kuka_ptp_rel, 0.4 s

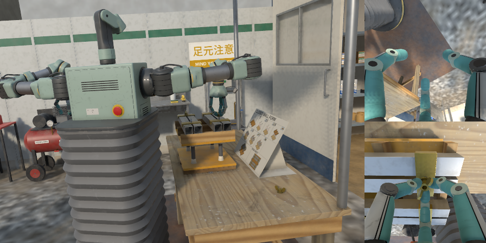R joints 104 71 -102 110 -120 107 17, 425 -400 260, 1 2 -100, -97 22 -1, 12, tips 0 -15 147, 13 7 146, -11 6 145. L joints 89 82 -71 121 -130 132 90, 348 423 314, 0 0 -100, -15 99 0, 68, tips 0 42 147, 36 -21 147, -36 -21 147. Torso joints 428. Base. Camera -1031 -499 537, 96 20 -21, 19 -98 -7

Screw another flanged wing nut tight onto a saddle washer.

R: PTP_REL {A1 -0.11, A2 -0.08, A3 0.18, A4 0.83, A5 -0.04, A6 0.04, A7 0.90}
R: GRIP(0.0)
L: PTP_REL {A1 -0.04, A2 -0.01, A3 -0.03, A4 -0.12, A5 -0.01, A6 -0.05, A7 -0.07}
L: GRIP(68.0)
